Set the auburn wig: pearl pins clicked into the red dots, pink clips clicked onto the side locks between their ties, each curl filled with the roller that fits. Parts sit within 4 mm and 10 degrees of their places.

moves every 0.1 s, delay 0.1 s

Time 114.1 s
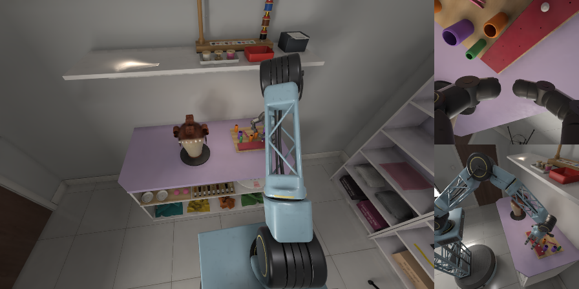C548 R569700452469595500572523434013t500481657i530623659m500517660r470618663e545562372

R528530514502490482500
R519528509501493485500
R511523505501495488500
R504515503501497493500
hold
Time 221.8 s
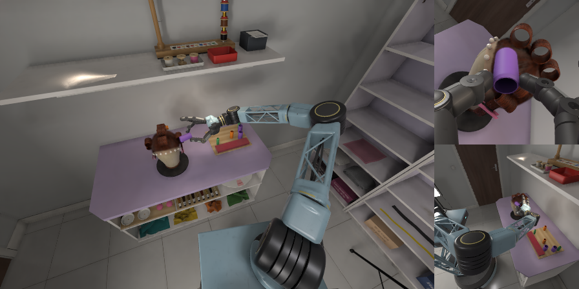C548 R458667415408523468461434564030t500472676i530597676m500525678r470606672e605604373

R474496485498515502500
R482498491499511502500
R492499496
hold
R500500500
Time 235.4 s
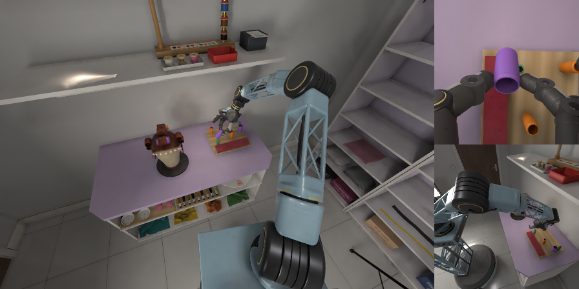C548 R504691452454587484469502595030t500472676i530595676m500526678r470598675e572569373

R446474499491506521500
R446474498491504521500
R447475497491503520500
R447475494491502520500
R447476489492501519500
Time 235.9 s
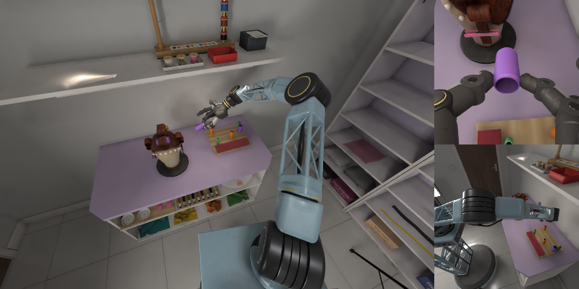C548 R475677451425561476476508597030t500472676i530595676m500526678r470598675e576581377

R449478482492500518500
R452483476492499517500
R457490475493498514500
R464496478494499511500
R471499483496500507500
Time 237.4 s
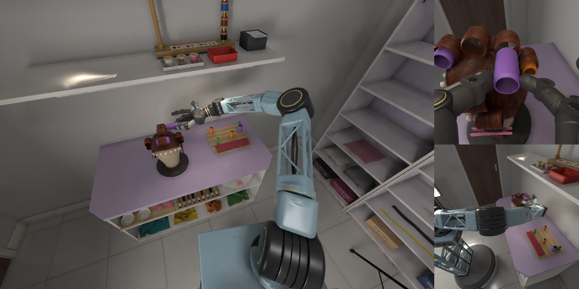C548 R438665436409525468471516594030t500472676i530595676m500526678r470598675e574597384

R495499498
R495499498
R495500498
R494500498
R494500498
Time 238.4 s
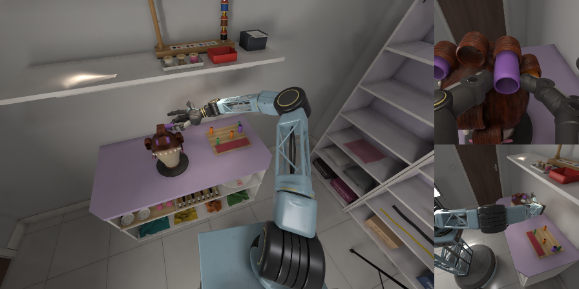C548 R432665434409525468472516595030t500472676i530595676m500526678r470598675e571597384

R495500498
R495500499
R495500499
R494500498
R494500498
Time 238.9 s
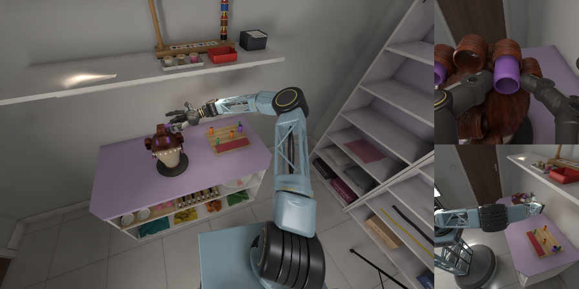C548 R429665433409525468472516595030t500472676i530595676m500526678r470598675e570597385

R495500498
R496500498
R497500499
hold
hold
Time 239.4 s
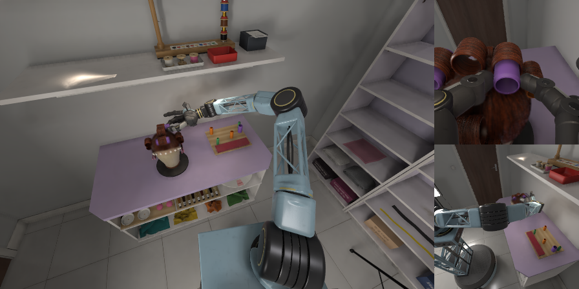C548 R427665432408525468472516595030t500472676i530595676m500526678r470598675e568597385

hold
Rt500508497m500487496
Rt500502499m500497499
Rt500499500m500501500
hold
Rt500499500
Rt500499500m500501500
Rt500496500m500503500
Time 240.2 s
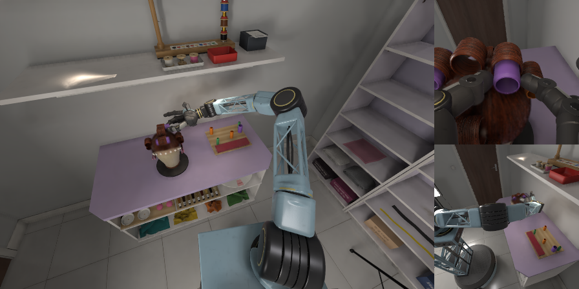C548 R427665432408525468472516595034t500471676i530595676m500528678r470598675e568597385

Rt500496500m500504500
Ri500504498m500502500r500503498
Ri500515492r500515491
R502499500i500520489r500520487
R508499502i500520488r500519487
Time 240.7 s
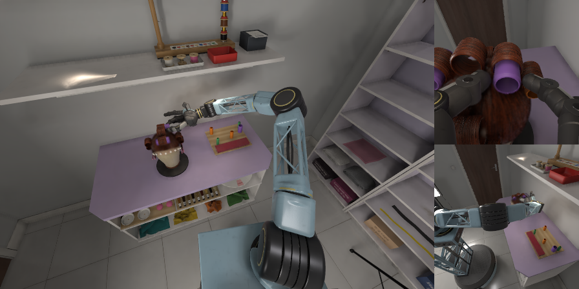C548 R427665432409525468472516595041t500467676i530603672m500531678r470605671e568597385

R513500505i500515489r500514490
R515500507i500511491r500509493
R513501508
R508501509r500502498
R503501510
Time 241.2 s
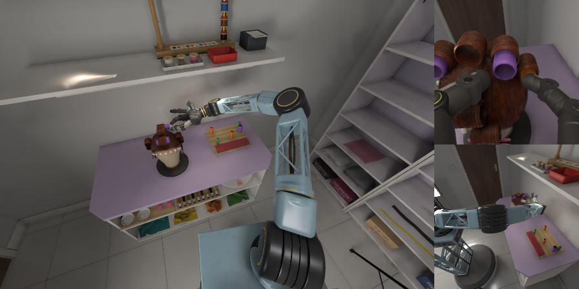C548 R433666435408525469472516595041t500467676i530623658m500531678r470624658e571597385

R498501508i500501499
R495500505r500504497
R491500501
R490500498r500504497
R491500496r500501499
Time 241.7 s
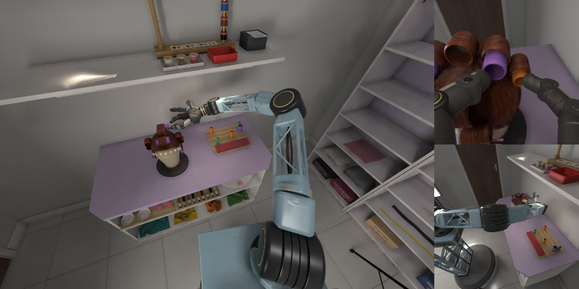C548 R431666438409525468472516595041t500467676i530624657m500531678r470624657e568599386

R493499497
R494499498
R496500499r500502498
hold
R501500501
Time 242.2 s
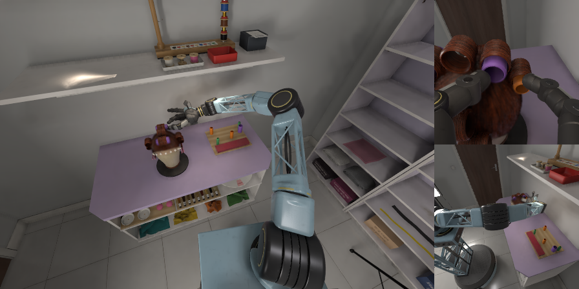C548 R428666437409525468472516595041t500467676i530624657m500531678r470622659e567599386

R507500502
R511500503
R508499502
hold
R499500500
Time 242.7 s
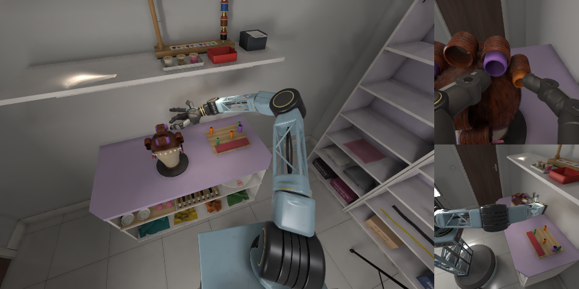C548 R431666438408525469472516595041t500467676i530624657m500531678r470623659e568599386

R500500500
hold
R499500499
R495500498
R493500498
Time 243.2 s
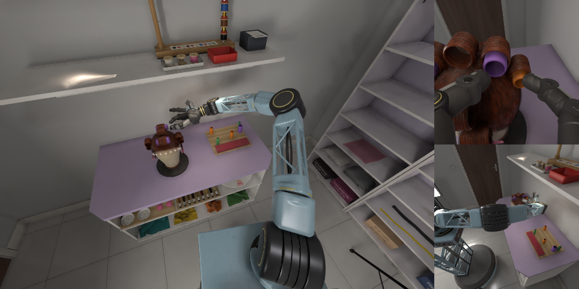C548 R430666438408525469472516595041t500467676i530624657m500531678r470623659e568599386

R493500498
R495499498
R496499498
R497500499
R498500500
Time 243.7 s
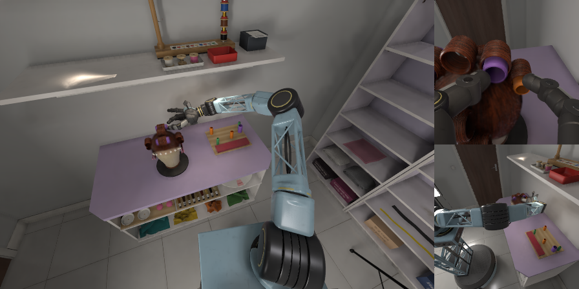C548 R427666437409525468472516595041t500467676i530624657m500531678r470623659e566599386

R502500501
R508500502
R511500503
R508500502
hold
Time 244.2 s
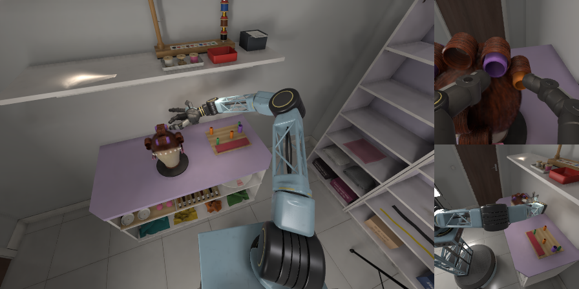C548 R430666438408525469472516595041t500467676i530624657m500531678r470623659e567599386

hold
R512499504498502498500t500499500m500501500
R525498509495504495500t500496500m500504500
R537496514491506492500
R542497517488508489500
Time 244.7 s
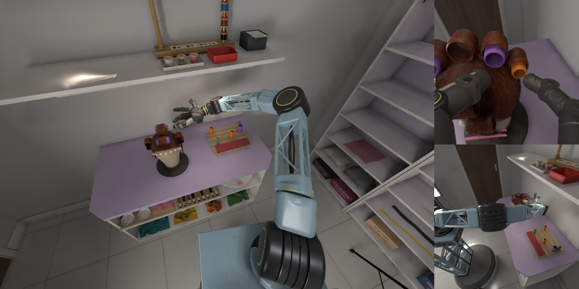C548 R437666440409528471477522595045t500465676i530624657m500533678r470623659e570596384

R547499520486510487500m500502500e512472487
R550501521486511485500e508472487
R552506522486511484500
R550512522487511483500
R547520521488511482500
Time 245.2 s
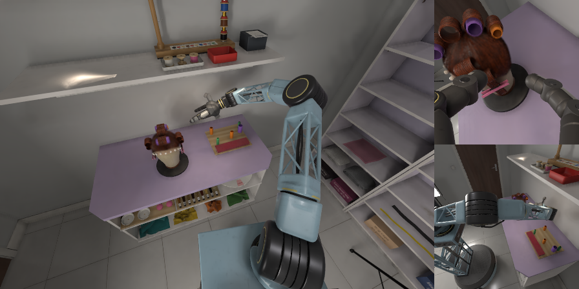C548 R465667452413545480505549587049t500463676i530624657m500535678r470623659e575582378

R545526519489511481500
R543530518490512481500
R542531517491512481500
R541532518493513480500
R540531518494513480500
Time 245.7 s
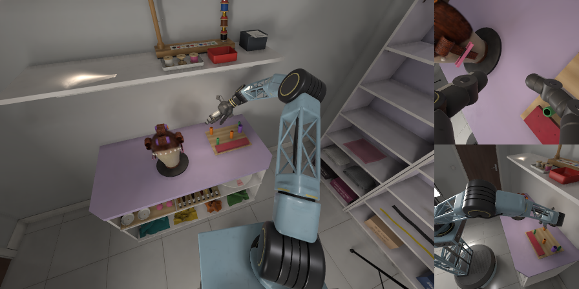C548 R490682462429569486542558570050t500463676i530624657m500536678r470623659e569576377

R540529518494514480500
R541527520495514480500
R541522521497515480500
R541518523497515480500
R541512524498516480500
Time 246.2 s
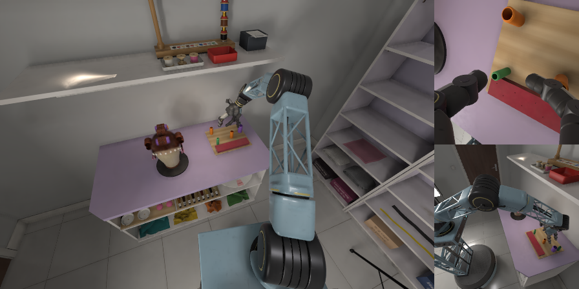C548 R513697473454589494577543548050t500463676i530624657m500536678r470623659e558575379

R541509525498516481500
R541506526499517482500
R540506526499517482500
R535506524499516484500
R529508521500514486500
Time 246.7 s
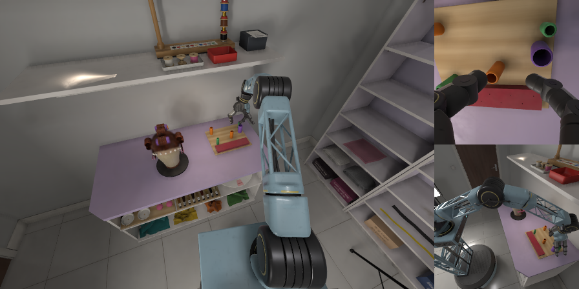C548 R536701487484599500597516519050t500463676i530624657m500536678r470623659e546581382

R521513516500512488500
R511517510500509491500
R503513505500505495500
hold
hold
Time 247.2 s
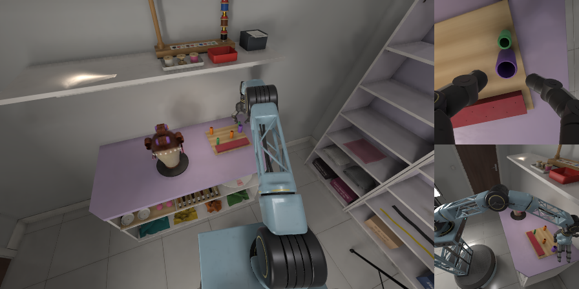C548 R545706493499600500600501501050t500463676i530624657m500536678r470623659e539592386

hold
hold
hold
R501509499
R500518499
R500521499
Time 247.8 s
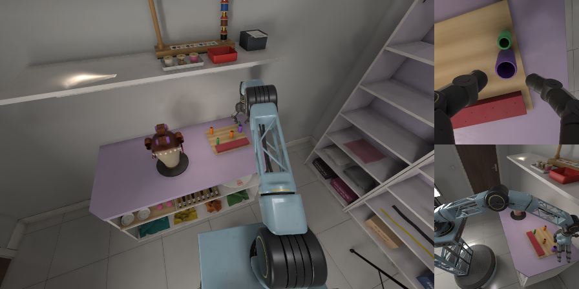C548 R545708493500600500600500502050t500463676i530624657m500536678r470623659e539593387

R500517500
R500514500
R500511500500500499500
R500506500
hold
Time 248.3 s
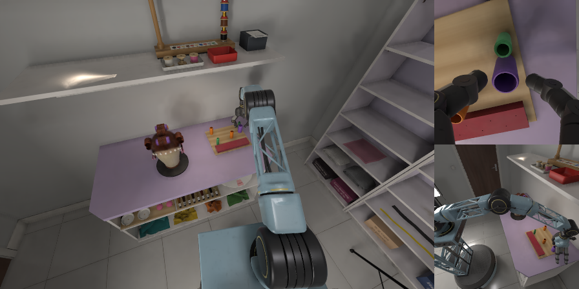C548 R545717492500600500600500502050t500463676i530624657m500536678r470623659e539598388

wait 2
Rt500502500m500498500r500502498
Rt500505500m500495500
hold
Rt500505500m500495500
Rt500505500m500495500
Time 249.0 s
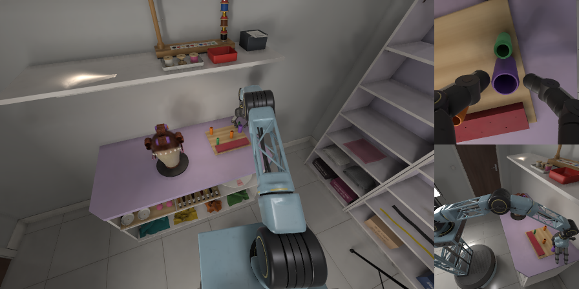C548 R545717493500600500600500502042t500467676i530624657m500531678r470622659e538598388

Rt500505500m500495500
Rt500505500m500495500
Rt500505500m500495500
Rt500502500m500496499
Rt500506498i500495504m500489496r500499500
Rt500510496i500493506m500482493r500496503
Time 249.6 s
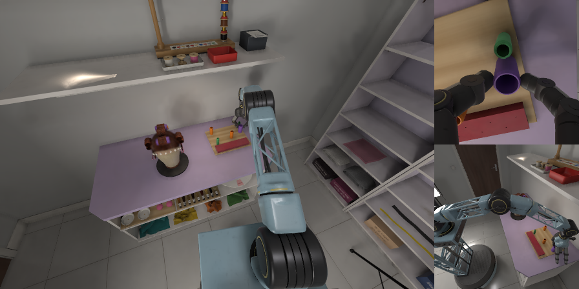C548 R545717493500600500600500502032t500472676i530624657m500527679r470622659e538598388

Rt500512496i500493506m500481493r500493506
R500498499t500513496i500492506m500481494r500494505
R500491499i500492506r500495504
R499483500500500501500i500492506r500495503
R497478499497503504500i500492505
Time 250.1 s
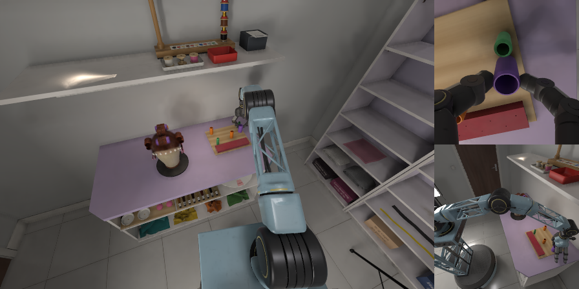C548 R545716492500600500600500502029t500472676i530614665m500525678r470612667e538597388

R495476498494507507500i500492505r500498501
R488475495490510510500i500492505r500495503
R480473491488511513500i500492505r500493504
R473473489486512515500i500492504
R470473487484513516500
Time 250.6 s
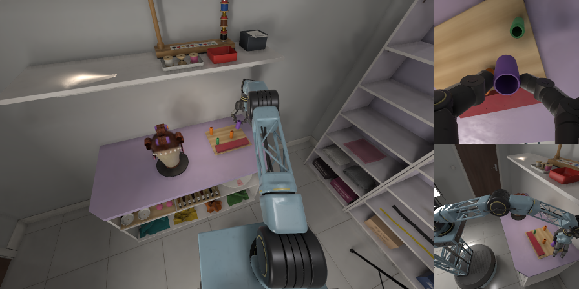C548 R539703490485598489598513488029t500473676i530603673m500525678r470605672e543598388

R468475485483513516500r500496502
R467476483483512516500i500497501
R466477481482511517500
R465477481482511516500r500497501
R464478479481511515500
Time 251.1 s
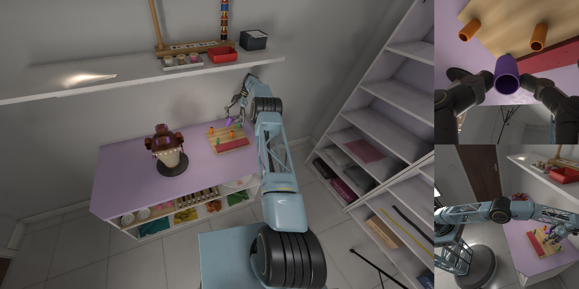C548 R521688481454583469586531459029t500473676i530596676m500525678r470599675e548607390

R463476477480510515500
R464476475479509515500r500497501
R464476473479509514500
R465475468478509512500
R467475465477509510500
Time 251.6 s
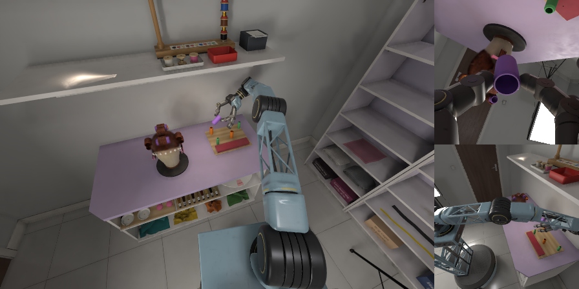C548 R501675468429554455567531433029t500473676i530595676m500525678r470595676e551604389

R469476462477508509500
R469478458476508507500
R467481455476508505500e509467488
R465486455476508504500e506470488
R461493459476509502500
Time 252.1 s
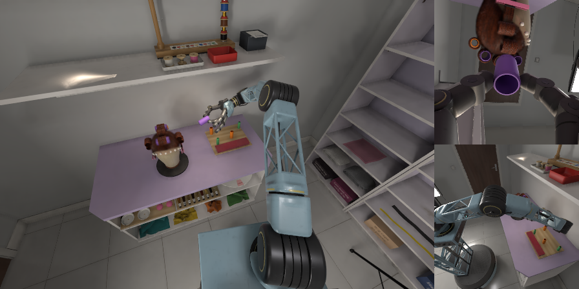C548 R483662447416523451551506414029t500473676i530595676m500525678r470595676e555586384

R455499463476509500500
R452503467477509499500
R452506472478509498500
R457505478481509497500
R463504482485508497500
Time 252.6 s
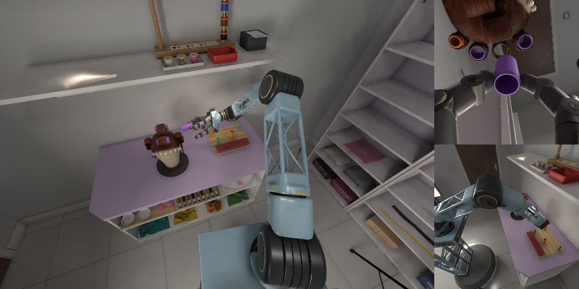C548 R459661429408503462536468412029t500473676i530595676m500525678r470595676e552576380

R470503486489506498500
R477502491493504499500
R487501496
R496500498
hold
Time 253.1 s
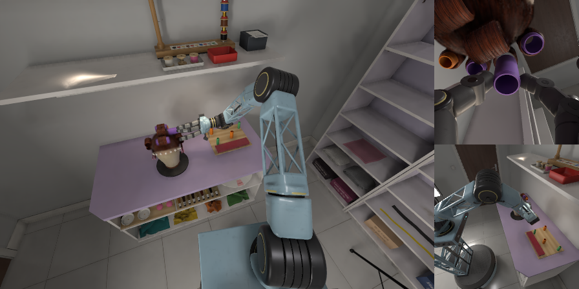C548 R445663423405500470526452417029t500473676i530595676m500525678r470595676e547574379

hold
R499500500
R497499501
R496498501
R495498500
R495498500
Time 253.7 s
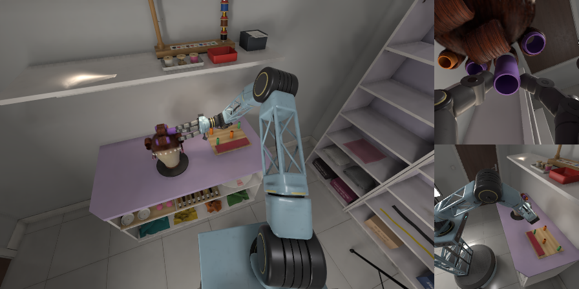C548 R443662423405500470526452416029t500473676i530595676m500525678r470595676e547574379

R495499499
R495500498
R495500498
R495500498
R495500498
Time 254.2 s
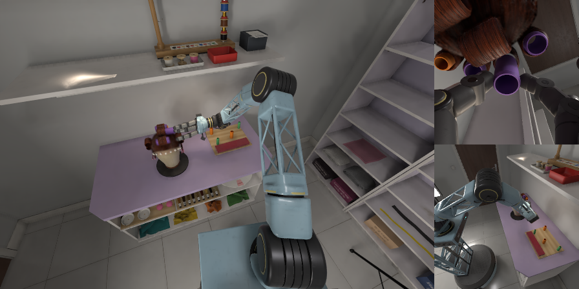C548 R440662422405500470526452416029t500473676i530595676m500525678r470595676e545574379

R494500498
R494500498
R495500498
R495499498
R494499498
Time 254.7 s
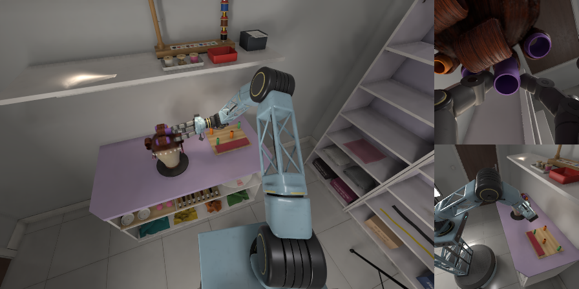C548 R438662421405500470526452416029t500473676i530595676m500525678r470595676e544574379

R494500498
R495500498
R495500498
R495500498
R496500499
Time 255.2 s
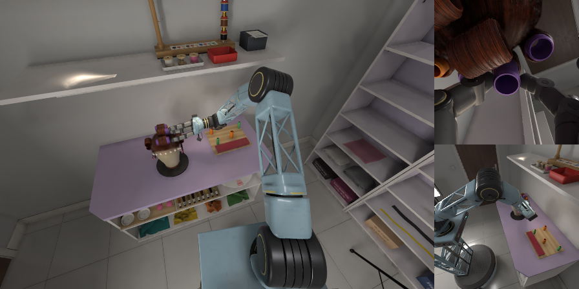C548 R435662420405500470526452416029t500473676i530595676m500525678r470595676e542574379

hold
R500499500
hold
hold
R500500500500499500500t500506498m500490497
Rt500499500m500499500
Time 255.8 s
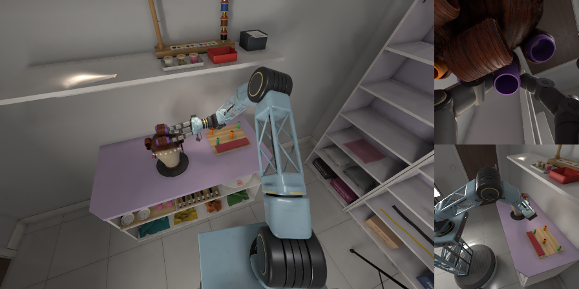C548 R433662420405500470526452416029t500473676i530595676m500525678r470595676e542574379

Rm500501500
hold
Rt500499500m500501500
hold
Rt500496500m500503500
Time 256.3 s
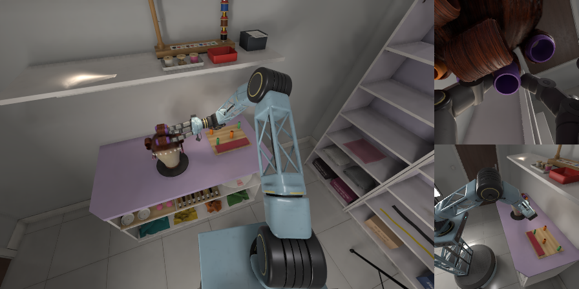C548 R433662420405500469527452417033t500471676i530595676m500528678r470595676e542574379

Rt500496500
Rt500497500i500502499r500502499
Ri500515492r500515492
R504500501i500517491r500517491
R510500503i500516490r500517490
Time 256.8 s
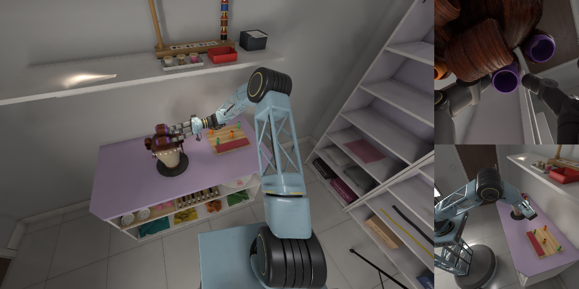C548 R433662420405500469527452417040t500467676i530598674m500530678r470598675e542574379

R515499504i500515489r500515489
R516499502i500513490r500514490
R514498499i500509493
R511497496i500506496r500506495
R507497494
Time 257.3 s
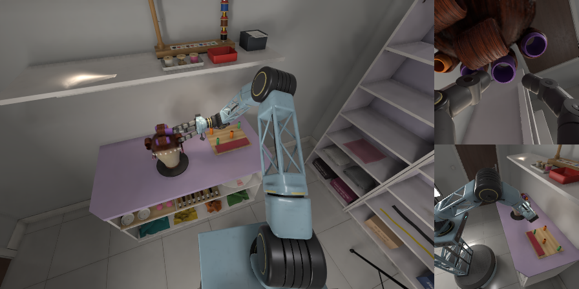C548 R440662421405500469527452417040t500467676i530622659m500530678r470623659e545573379

R502498493
R495498494
R488498494
R485498495
R487498496
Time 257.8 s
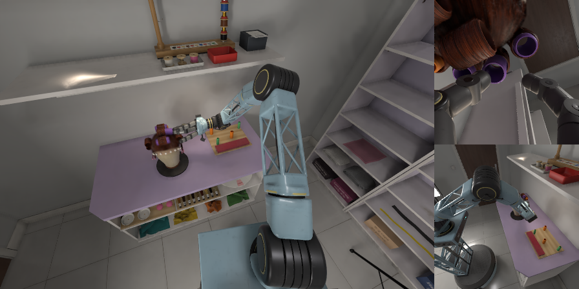C548 R440660418405500470527452417040t500467676i530624657m500530678r470624657e545571378

R491498497
R493499497
R495500498
hold
R503499501
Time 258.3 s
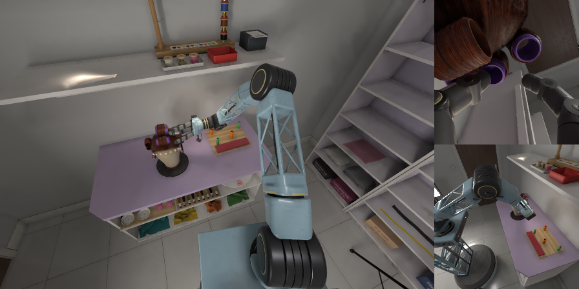C548 R435660416405500469527452417040t500467676i530624657m500530678r470624657e543571378

R509499503
R511500504e501498499
Re499498499
hold
hold
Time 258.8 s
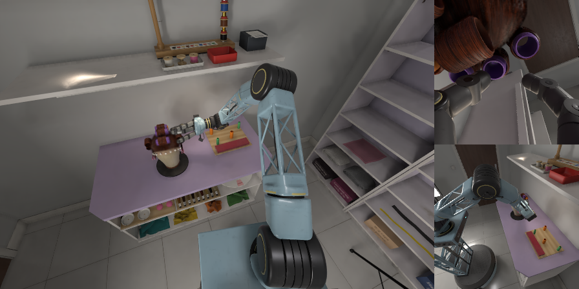C548 R438660417405500470527452417040t500467676i530624657m500530678r470624657e544570377

hold
hold
hold
hold
R497500499
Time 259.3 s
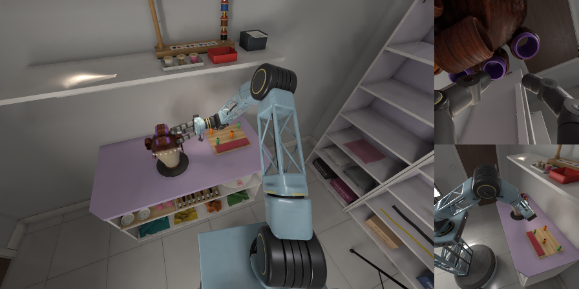C548 R438660417405500469527452417040t500467676i530624657m500530678r470624657e544570377

R493500497
R492500497
R494499498
R496499499
R497500499
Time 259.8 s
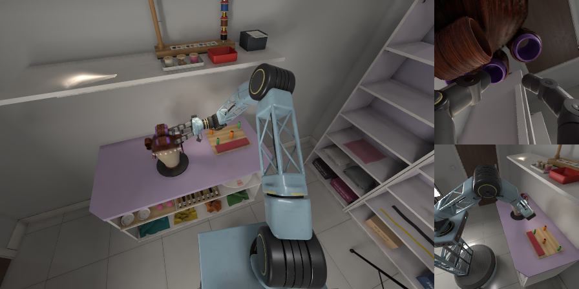C548 R435660416405500469527452417040t500467676i530624657m500530678r470624657e542570377

R498500499
R500500500
R506500502
R512500504
R510500503
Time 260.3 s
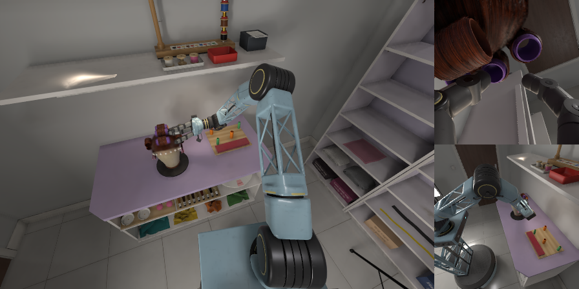C548 R436660417405500469527452417040t500467676i530624657m500530678r470624657e543570377

hold
hold
hold
hold
R512498502504499498500m500499500
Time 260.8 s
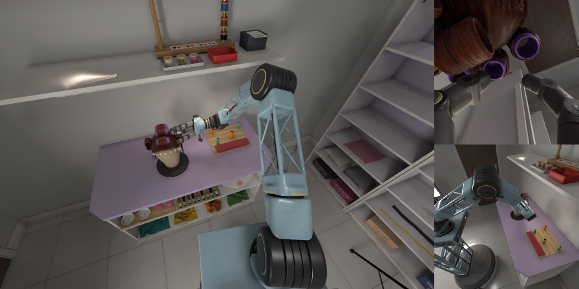C548 R437660417405500469527452417040t500467676i530624657m500530678r470624657e544571377

R524497503508497495500t500503499i500499501m500494498r500499501
R533494499514495492500t500501500i500500499m500498500r500501500
R536492492518493490500t500502500i500500499m500497500
R538491483520493488500t500505499i500497502m500493498r500496503
R539494479521493487500t500499500i500501499m500500501r500499500
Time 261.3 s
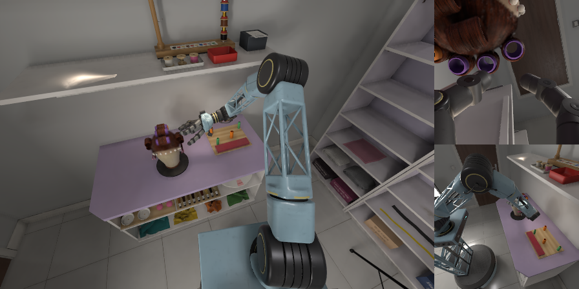C548 R452658415409519465528468409036t500469676i530623657m500527678r470625657e546560371

R540500480521493487500t500501500m500502500r500501500
R541508484521494486500
R542517494521495485500
R540524504520495484500m500501500
R536530516519496482500i500501500
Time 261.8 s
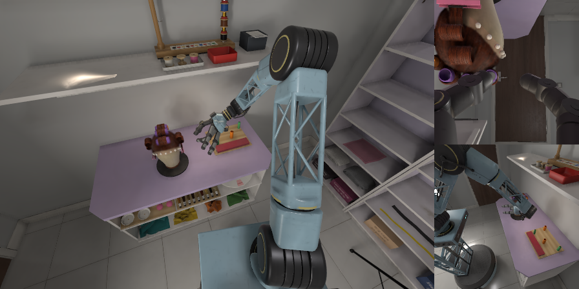C548 R474663409421554471533498406035t500470675i530624657m500528678r470625656e548540355

R532533525518497481500
R528533534517498479500
R524533542516498478500
R519532546513499477500
R516532549511499476500
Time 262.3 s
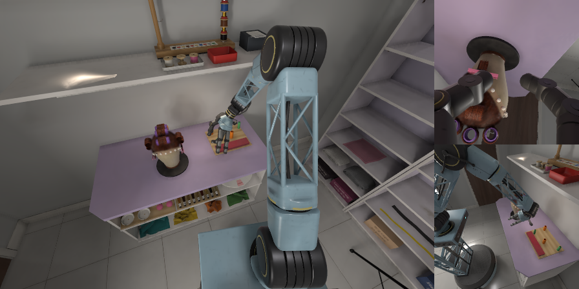C548 R491681426447584488541513410035t500470675i530625657m500528678r470625657e541539354

R512532551509498476500
R510533551507498476500
R507532545505498477500
R504531536504498480500
R502528524504498484500
